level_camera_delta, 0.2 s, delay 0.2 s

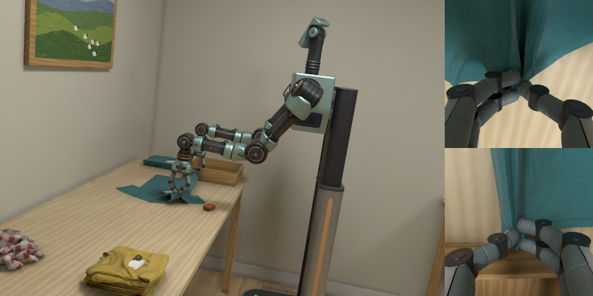R -80 582 2198, -6 100 -1, -99 -6 12, 0, tips 0 -7 142, 12 6 144, -12 7 144. L -132 582 1817, -6 100 1, 99 6 -14, 0, tips 0 6 142, 12 -7 144, -12 -7 144. Base. Camera 646, 2 19 98, 99 -12 0

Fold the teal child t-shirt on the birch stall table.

R502459492498498508500t500518490i500488494m500486494 L496458493502501508501t500482489i500515493m500515493 B500500500
